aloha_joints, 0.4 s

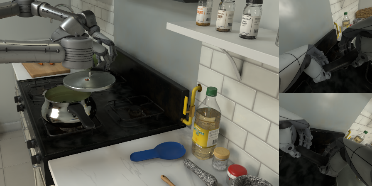R joints 82 35 -75 110 49 -99 129, 678 -8 1127, 15 20 -97, 82 -58 0, 37, tips 14 22 134, 25 74 135, 6 76 135, -11 78 131. L joints 87 52 -82 94 92 -41 31, 732 66 1128, -15 -23 -96, -82 58 -1, 29, tips 15 -27 134, 25 -70 135, 7 -74 135, -12 -71 131. Torso joints 812. Base. Camera 189 -1245 1561, 46 80 -39, 87 -48 4
[1.514, 0.899, -1.427, 1.640, 1.612, -0.723, 0.544, 0.27, 0.015, -0.027, 0.134, 0.025, -0.070, 0.135, 0.007, -0.074, 0.135, -0.012, -0.071, 0.131, 1.430, 0.615, -1.309, 1.918, 0.847, -1.725, 2.243, 0.36, 0.014, 0.022, 0.134, 0.025, 0.074, 0.135, 0.006, 0.076, 0.135, -0.011, 0.078, 0.131, 0.812, 0.000, 0.000, 0.000]

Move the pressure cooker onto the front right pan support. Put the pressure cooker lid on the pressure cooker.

[1.496, 0.855, -1.390, 1.657, 1.726, -0.750, 0.329, 0.13, 0.016, -0.039, 0.131, 0.024, -0.064, 0.134, 0.007, -0.071, 0.134, -0.012, -0.069, 0.131, 1.505, 0.649, -1.399, 2.067, 0.993, -1.853, 2.580, 0.22, 0.017, 0.067, 0.116, 0.022, 0.050, 0.126, 0.006, 0.062, 0.130, -0.011, 0.070, 0.129, 0.813, 0.000, 0.000, 0.000]
